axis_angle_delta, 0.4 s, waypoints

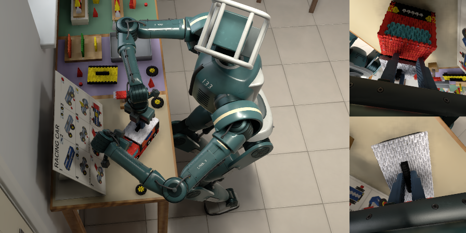R 366 31 113, 0 0 -100, -71 70 0, 13. L 438 91 104, -40 -40 -82, 71 -70 0, 34. Base. Camera 482 970 1673, -14 -51 -85, -98 22 3

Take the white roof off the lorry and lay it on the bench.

right position: 0.4 -0.3 3.2; rotation: 0.05 0.02 1.00 1.5; gripper: 0.9
left position: -0.1 0.1 -0.6; rotation: 0.92 0.38 0.08 0.6
